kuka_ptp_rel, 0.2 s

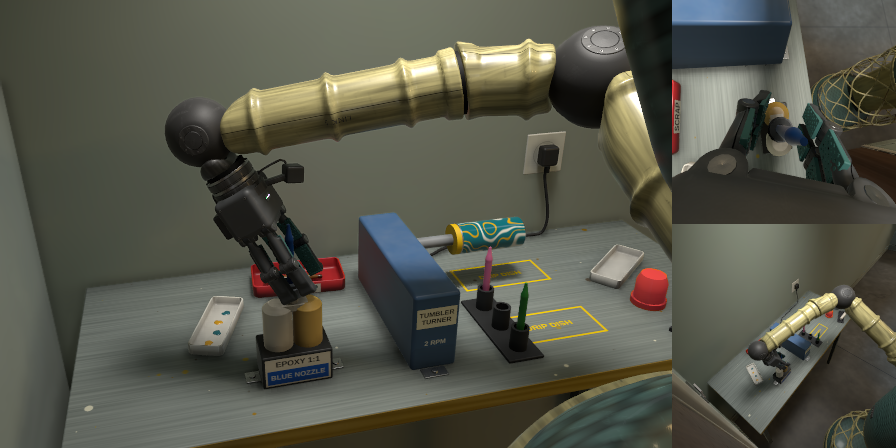R joints 116 16 70 88 121 110 8, 695 -8 160, -28 -43 -86, -85 53 1, 45. Torso joints 492. Camera -46 263 613, 83 -37 -43, -41 -91 -1

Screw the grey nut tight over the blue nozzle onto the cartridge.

PTP_REL {A1 4.33, A2 -0.85, A3 -3.09, A4 5.47, A5 -7.23, A6 -5.15, A7 -20.11}
